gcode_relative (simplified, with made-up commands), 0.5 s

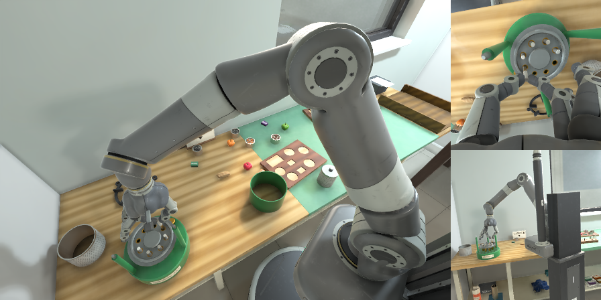R 545 297 172, 3 4 -100, 52 85 5, 2, tips 0 -13 175, 30 96 175, 0 12 177, -30 96 176. Camera 184 353 767, 48 -50 -72, -74 -67 -4

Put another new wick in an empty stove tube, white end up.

G91 G1 X-0.3 Y-0.6 Z-22.9 A0.3 B-0.1 C0.0 S0.0
M100 (ring) 0.0 -2.0 1.2
